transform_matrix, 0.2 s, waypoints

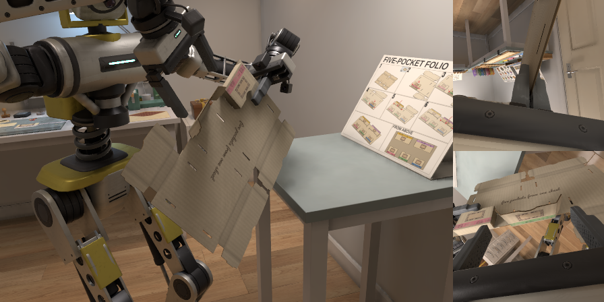R 393 -70 1092, 3 54 -84, 6 -84 -54, 108. L 376 147 1027, 6 -85 -53, 95 -12 30, 1. Camera 817 -555 1191, -57 75 -33, 81 59 -6
right matrix: 0.998 0.055 0.028 0.393 0.032 -0.843 0.538 -0.070 0.053 -0.536 -0.843 1.092; gripper: 0.108
left matrix: 0.319 0.946 0.057 0.376 0.518 -0.124 -0.847 0.147 -0.794 0.300 -0.529 1.027; gripper: 0.001

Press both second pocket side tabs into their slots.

right matrix: 0.998 0.054 0.029 0.393 0.030 -0.842 0.539 -0.067 0.053 -0.537 -0.842 1.086
left matrix: 0.324 0.944 0.057 0.376 0.515 -0.125 -0.848 0.147 -0.793 0.304 -0.527 1.027; gripper: 0.000
